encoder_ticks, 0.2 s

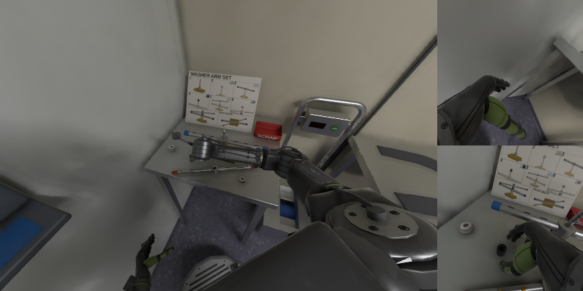R joints 51 31 -65 103 17 -86 110, 557 -120 891, 27 31 -91, 75 -67 0, 53, tips 15 13 125, 23 81 126, 6 81 126, -10 40 66, -21 39 59. L joints -32 12 -12 96 6 -1 83, 321 131 685, 51 -76 -41, -75 -62 23, 96, tips 15 12 123, 21 -106 124, 4 -106 125, -13 -107 122, -28 -104 102. Torso joints 445. Base. Head -24 45. Camera 95 -33 1416, 64 -29 -71, -41 -91 0
2625,2405,1307,3216,2239,1073,3301,53,15,13,125,23,81,126,6,81,126,-10,40,66,-21,39,59,1689,2183,1908,3142,2119,2041,2997,96,15,12,123,21,-106,124,4,-106,125,-13,-107,122,-28,-104,102,445,0,0,2048,1770,2564

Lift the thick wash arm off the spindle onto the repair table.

2627,2474,1317,3339,2274,1025,3312,56,15,11,125,24,82,125,6,83,126,-10,40,66,-21,39,58,1687,2183,1908,3146,2119,2039,2996,96,15,12,123,21,-106,124,4,-106,125,-13,-107,122,-28,-104,102,444,0,0,2048,1771,2564
